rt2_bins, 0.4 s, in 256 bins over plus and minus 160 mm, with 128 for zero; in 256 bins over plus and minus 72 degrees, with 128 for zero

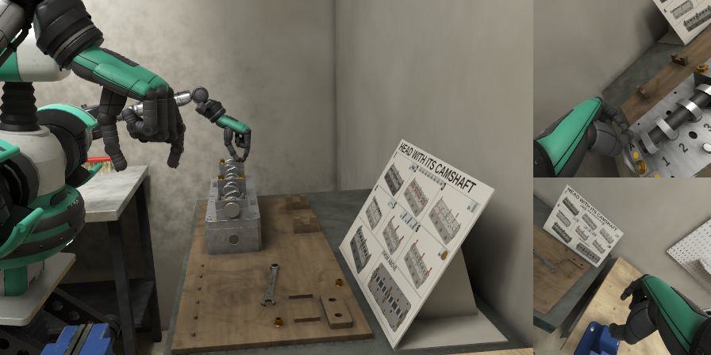R 347 -347 1215, 0 0 -100, 100 1 0, 30, tips 15 16 125, 15 78 126, 6 44 74, -10 40 66, -22 39 59. L 456 561 1009, 4 0 -100, -99 12 -4, 0, tips 23 -39 123, 18 -58 125, 6 -45 63, -10 -41 56, -22 -42 51. Base. Camera 462 -944 1341, 5 97 -26, 100 -6 -5

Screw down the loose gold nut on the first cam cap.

0 128 128 128 128 128 128 174 128 128 128 128 128 128 128 128 128 128 128 128 128 128 128 128 128 128 128 129 204 247 128 130 128 128 127 128 128 128 128 128 128 128 128 128 128 128 128 128
